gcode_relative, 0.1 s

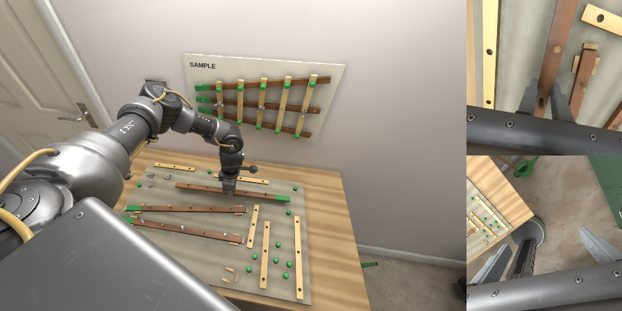R 454 -358 539, 0 0 -100, 0 -100 0, 110. L 522 313 56, 1 0 -100, -91 -41 -1, 21. Base. Head 33 47. Camera 118 43 782, 58 37 -73, 54 -84 0

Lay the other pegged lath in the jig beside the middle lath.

T2 G91 G1 X-14.8 Y2.7 Z7.9 A0.0 B0.0 C4.1 S0.3
